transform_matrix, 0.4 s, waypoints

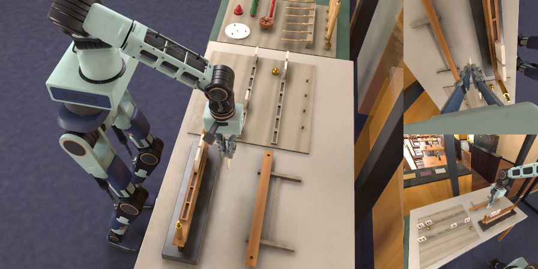R 479 -209 179, 10 7 -99, -99 -1 -10, 7. Base. Camera 565 -934 1145, -14 62 -77, 98 22 0
matrix: 0.016 -0.995 0.100 0.479 -0.997 -0.009 0.072 -0.209 -0.070 -0.100 -0.992 0.179; gripper: 0.007
base: 0.000 0.000 0.000

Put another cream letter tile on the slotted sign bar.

matrix: 0.028 -0.991 0.127 0.412 -0.995 -0.016 0.097 -0.276 -0.095 -0.130 -0.987 0.193; gripper: 0.000
